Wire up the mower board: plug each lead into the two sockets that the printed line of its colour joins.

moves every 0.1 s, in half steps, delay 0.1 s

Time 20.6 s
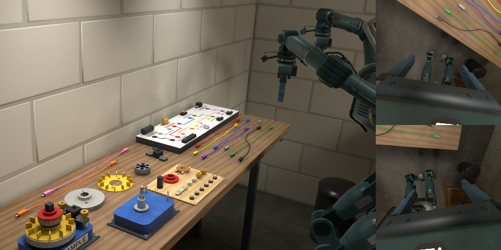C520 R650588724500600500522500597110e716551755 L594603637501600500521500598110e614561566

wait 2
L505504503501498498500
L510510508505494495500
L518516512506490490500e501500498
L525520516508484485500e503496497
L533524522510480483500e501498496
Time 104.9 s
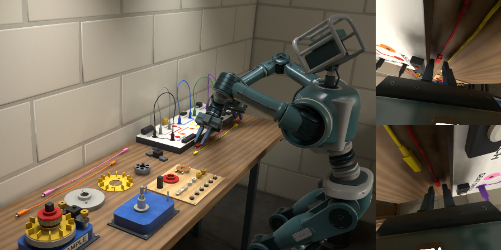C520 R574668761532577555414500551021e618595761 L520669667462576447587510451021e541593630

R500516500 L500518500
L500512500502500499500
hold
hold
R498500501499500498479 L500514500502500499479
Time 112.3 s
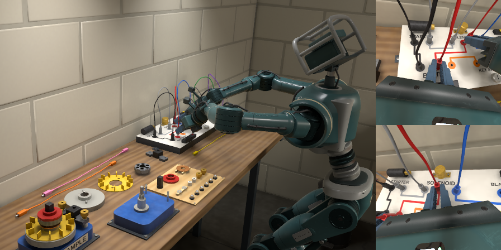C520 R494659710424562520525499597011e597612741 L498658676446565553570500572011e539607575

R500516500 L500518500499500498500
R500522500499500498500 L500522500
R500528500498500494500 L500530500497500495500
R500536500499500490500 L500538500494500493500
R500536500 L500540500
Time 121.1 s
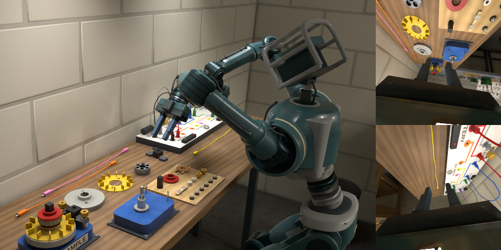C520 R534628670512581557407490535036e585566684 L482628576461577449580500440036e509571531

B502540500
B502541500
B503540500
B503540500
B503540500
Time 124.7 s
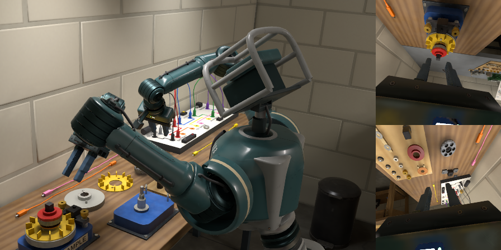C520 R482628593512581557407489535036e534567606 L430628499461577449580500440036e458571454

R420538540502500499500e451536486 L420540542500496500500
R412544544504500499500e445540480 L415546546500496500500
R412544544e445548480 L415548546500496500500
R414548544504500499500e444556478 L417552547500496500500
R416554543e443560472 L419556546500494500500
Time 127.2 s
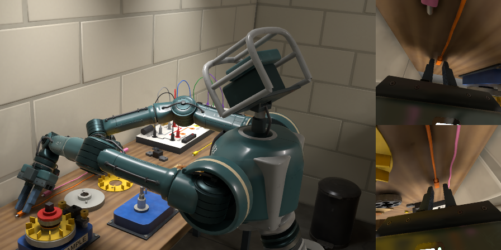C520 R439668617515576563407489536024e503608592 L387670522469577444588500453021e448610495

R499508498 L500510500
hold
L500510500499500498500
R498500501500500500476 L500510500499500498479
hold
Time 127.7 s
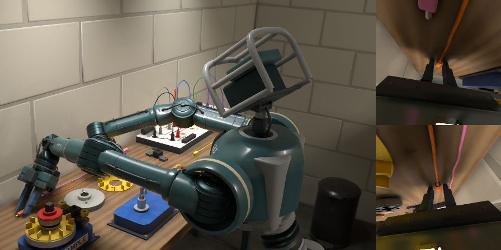C520 R439670616515576563407489535024e503609592 L387671521469576443588501453021e448610496

hold
hold
R500502500
hold
hold
R501482498 L504490499501500498500
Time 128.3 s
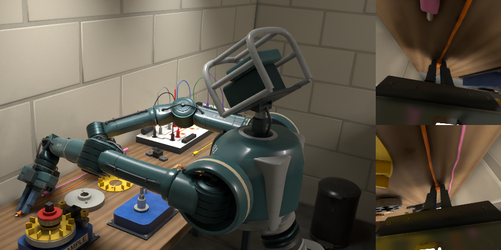C520 R439670617515576563407489535011e503609592 L386671522469576443588501453011e448611496

R501462498496500501500 L506472500505500497500
R503454497488500509500 L506458500518498499500
R506458498480502518500e531448546 L510460506531498500500
R506466500475502521500 L510466508535498501500
R509474502475502521500 L513474509536496503500
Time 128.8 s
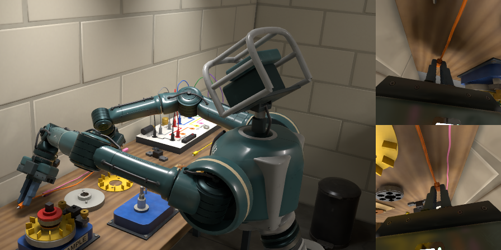C520 R440661616508583555409485537011e507601598 L388663523470584456588508454011e446603488

R509478504475504523500 L513480511536494503500
R511478503475504523500 L516480514538494502500
R516480504475504523500 L522480519538494502500
R518480506475504521500 L527480522535492501500
R520480507475506521500e557488551 L532482527535492501500
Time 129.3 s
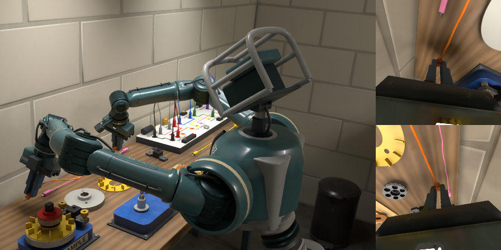C520 R443655617490594534414475545011e520594614 L393657527469594485590524465011e444597470

R523482510475508521500 L535482530535490501500
R530482511475508521500 L540484533535488501500e504492460
R535482514474508519500 L545484538535488499500e505490465
R539482514474508519500 L553484542535488499500
R541482516474508519500 L557484545535486499500
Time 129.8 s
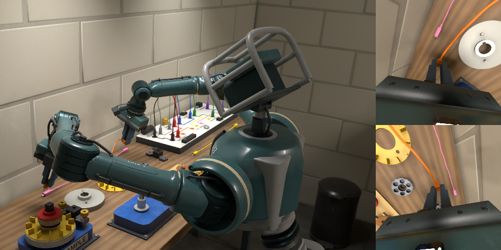C520 R450651620474596514422471556011e537593628 L403652535468594511593533482011e445595459

R546484519474510519500 L563484549534486497500
R548486518476510517500 L566484553532484496500
R548486518474510517500 L569486556532484496500e502492501
R550486516474510517500 L574486559532484496500
R549488514473510515500 L577484562532482496500
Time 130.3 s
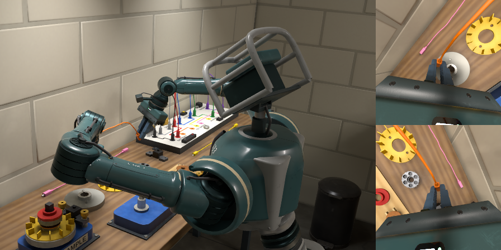C520 R464646625456590493435473571011e560599638 L422647550467587537594532508011e446594455

R546488508473512515500 L578486568533480493500
R542490503473512515500 L577488571533482491500
R539492500475512513500e569520502 L579488572531482492500e500494554
R536492496475512513500 L580488574531480492500e503492565
R533492491473512514500 L578486576530480490500e505498573
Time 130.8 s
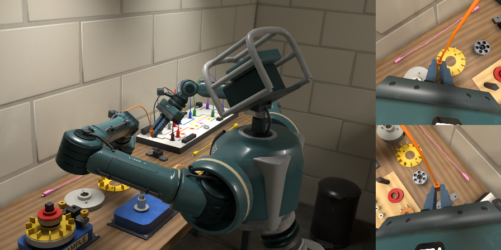C520 R476643626442578478446484583011e581606641 L444644568464576555592520532011e445593464

R530494490472512512500 L576488575528480488500e508502577
R528494488474512511500 L573488574528478488500e514504585
R530494488480514510500 L573488572523474492500e524502597
R530494488485518506500 L573488572517472493500e537498608
R526494489492520502500 L568490567509468495500e553492612
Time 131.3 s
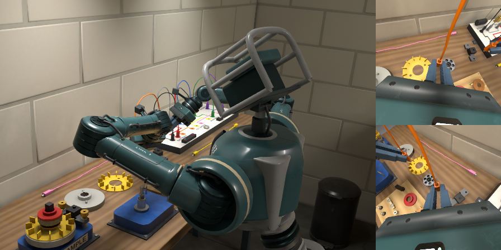C520 R483642623432566470457497590011e596612639 L462641586459566563585503552011e449593487

R522498488496520501500 L559492559504466499500e564490609
R516506490500516500500 L545500546500474500500
R511514493500510500500 L531510531500484500500
R505512497 L514510513
L505504503
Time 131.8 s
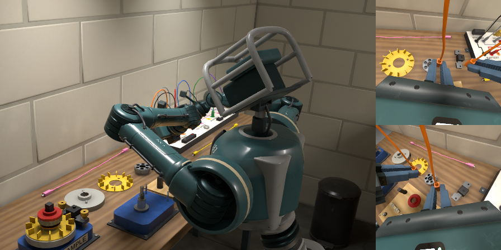C520 R488642620426564479472500596011e603615637 L476640601445565553570500572011e463592512

hold
hold
hold
hold
R498500501
R499500502
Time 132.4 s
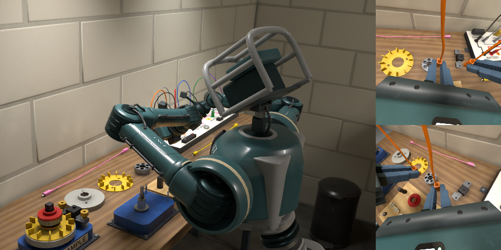C520 R489643620426564479472500596011e604615637 L477641601445564553570500572011e463592513

hold
hold
hold
B500499500
B500497500
B499493500
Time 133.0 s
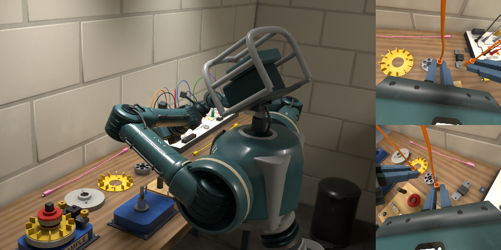C520 R489643620426564479472500596011e604615637 L477641601445564553570500572011e463592513

B498489500
B498486500
R500500500 B497482500
B497479500
B497476500
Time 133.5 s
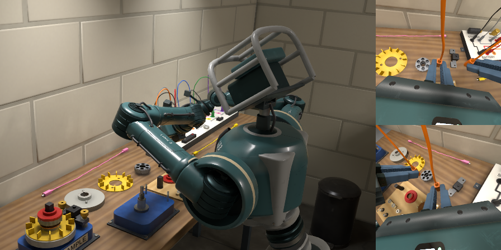C520 R493643626426564479472500596011e607615642 L481641607445564553570500572011e467592518

B496474500
B496471500
B495469499
B495466499
B495465500
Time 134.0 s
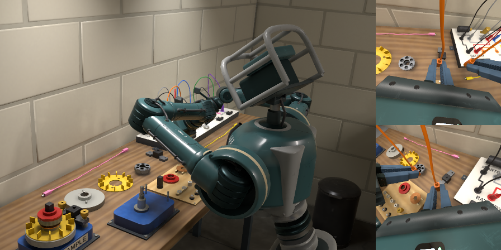C520 R503643639426564479472500596011e617615654 L491641620445564554570500572011e476592530

B495464500
B495463500
B494461500
B494461500
L500500500 B494461500
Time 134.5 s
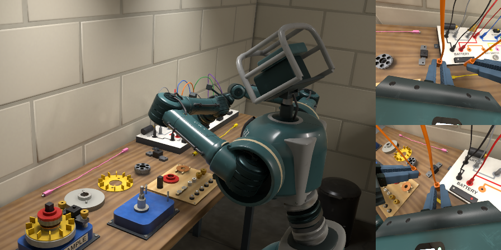C520 R515643655426564479472500596011e629615670 L504641636445564554570500572011e489592546

B495462500
B495462499
B495463499
B494465500
B495467500
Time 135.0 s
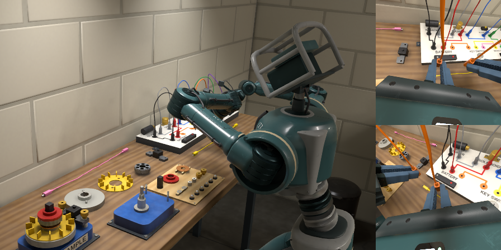C520 R527643671426564479472500596011e642615687 L515641652445564554570500571011e502593563

B495468500
B496470500
B496473500
B497476500
B497479500
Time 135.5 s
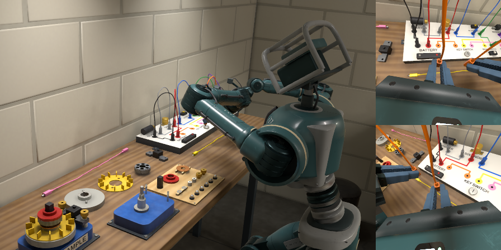C520 R538643685426564479472500596011e653615700 L527641666445564554570500571011e512593577

B497482500
B498485500
B498489500
B499493500
B499496500
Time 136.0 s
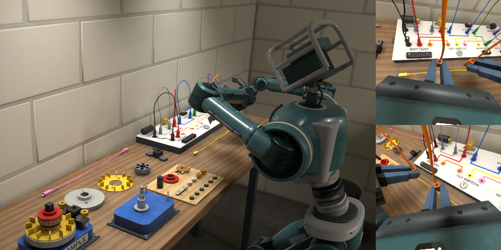C520 R544643692426564479472500596011e658615708 L532641673445564554570500571011e518592584

hold
hold
hold
R484502509 L484504509
R463506518 L463508518
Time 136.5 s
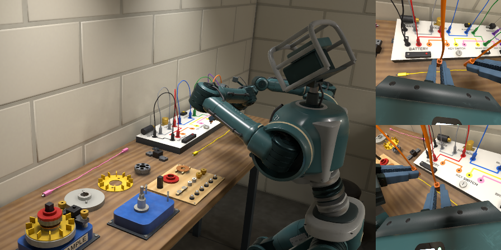C520 R544643692426564479472500596011e659615708 L532641673446564554570500571011e519592585

R438514531 L438514531
R420520540 L422520540
R414528544 L416530541e493528504
R420534540 L419536538e496530507
R435536534 L437536534e499532511
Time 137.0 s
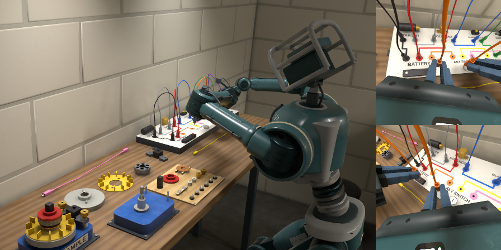C520 R525649702427565478472500596011e643612713 L513646683445565553570500572011e516599585

R450536528 L453536525e501530512
R470528518 L471528516
R482520509 L484520509
R491512505500502500500 L493512504
R497506503 L497506503
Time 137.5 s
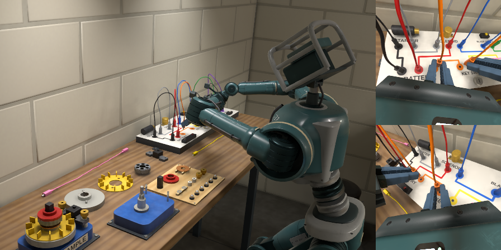C520 R515656707427564479472500596011e630613714 L503654688446564554570499571011e516605587

hold
R500500500
hold
hold
hold
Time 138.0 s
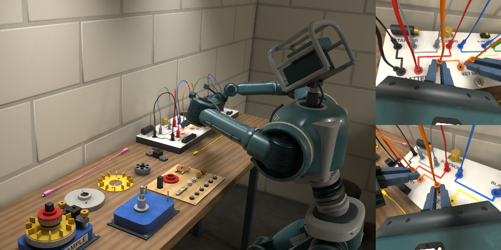C520 R515657707426565479473500596011e630613714 L503655688445564554570499571011e516606587

hold
hold
hold
R501504498501500502500 L501504496498500501500
R501508496 L500508492
R501512498499500502500 L500510492
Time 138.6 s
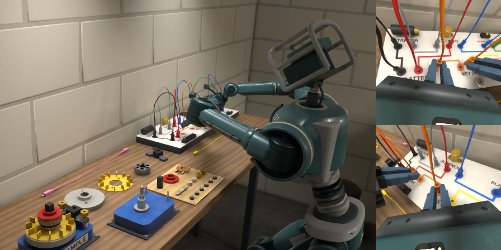C520 R515657707426564479473500596011e630613714 L503655688445564553570500571011e516606587

R501512498499500502500 L500510494499500498500
R501512498 L501512496
R500512500e500498500 L501512498
R500514500e500500500 L502512499
R500514500e500502500 L502514501
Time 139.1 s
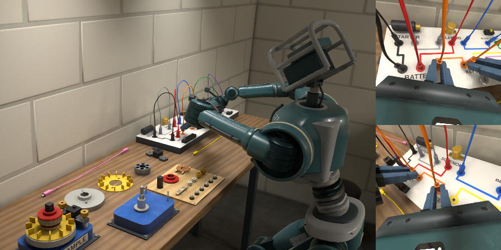C520 R515660706425563479473500596011e630614714 L503658686446565553570500571011e515607586

R500518500e494502500 L501516502498500501500
R500520500501500498500 L500520500498500499500
R500528500500500494500 L500528500497500495500
R500536500502500491500 L500534500494500493500
R501532502 L500530500
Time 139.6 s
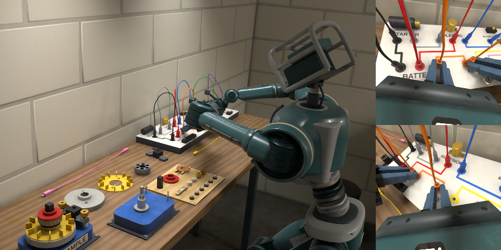C520 R515663706425563480473499596011e630615714 L503661686446565553570500572011e515609587

hold
hold
hold
hold
R501516502499500496500 L500516500495500497500e503496503
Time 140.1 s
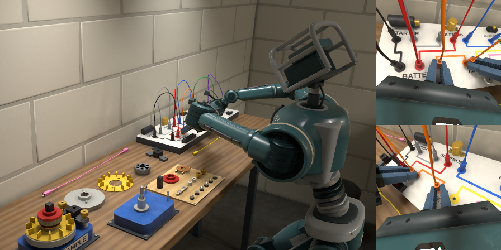C520 R515664706425563480473499596011e629615714 L503661686446565553570500572011e515610587

R501506502498500499500 L500504500498500499500
R501500502 L500500500498500501500
R500496500500500500500 L500496500
L500496500500500500500
hold
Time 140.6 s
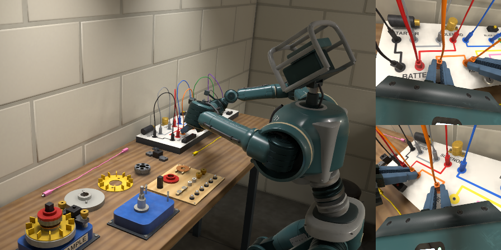C520 R515664706425563479473500596011e630615714 L503661686446566552570500572011e515609587

hold
R501496502500500500515 L500496500501500502515
hold
hold
hold
hold
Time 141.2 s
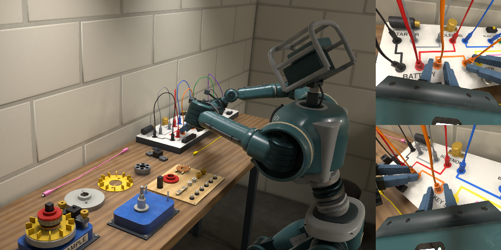C520 R515663706425563479473499596026e630614714 L503660686446565553570501572026e515608587

hold
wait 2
R516490500 L511490489
R531480500502498499500 L524478475498502499500
R539476498510492491500 L529474468487508499500
R536480496520488482503 L523482463475516498503
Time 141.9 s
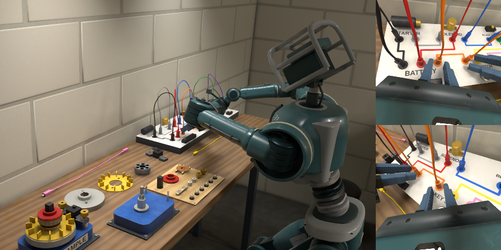C520 R517662706425563479473500596026e633614714 L505659684446566553570501571026e514606585

R531486494523486479500 L519486464469520500500
R528490490525486479500 L515488465469520500500e498468486
R527490491525486479500 L512488461468520498500
R526488489523484479504 L511490458468520498500
R527490485523484479500 L508490452468522498500
